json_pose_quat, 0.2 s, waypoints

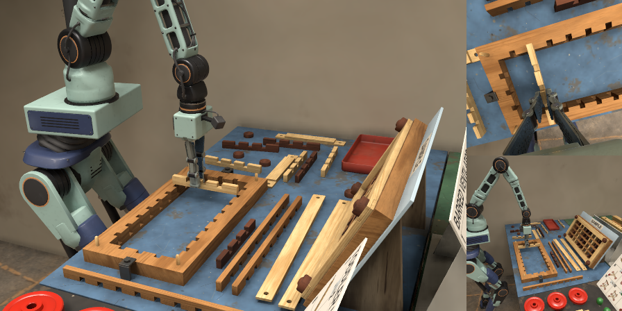R 373 -104 65, -1 0 -100, -12 -99 0, 11. Base. Camera 871 -1296 658, -29 88 -38, 95 30 -3
{"arm": {"position": [0.373, -0.104, 0.065], "rotation": [0.001, 0.998, -0.060, -0.003], "gripper": 0.011}, "base": [0.000, 0.000, 0.000]}

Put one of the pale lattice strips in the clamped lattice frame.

{"arm": {"position": [0.375, -0.103, 0.062], "rotation": [0.001, 0.998, -0.055, -0.003], "gripper": 0.000}}
